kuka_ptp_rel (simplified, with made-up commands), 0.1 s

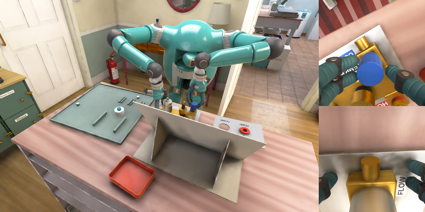R joints 105 53 -92 101 99 -64 -108, 477 -78 874, -1 16 -99, -100 8 2, 86, tips 0 -52 145, 12 51 147, -12 51 147. L joints 109 54 -86 109 -83 79 128, 441 91 928, 1 0 -100, 63 78 0, 33, tips 0 26 145, 12 -25 146, -12 -25 147. Torso joints 447. Base. Camera 1198 101 1460, -77 -21 -60, -27 96 1

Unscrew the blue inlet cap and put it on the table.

R: GRIP(85.0)
L: PTP_REL {A1 -0.47, A2 -0.07, A3 0.47, A4 -0.06, A5 -0.28, A6 0.24, A7 -7.99}
L: GRIP(35.1)
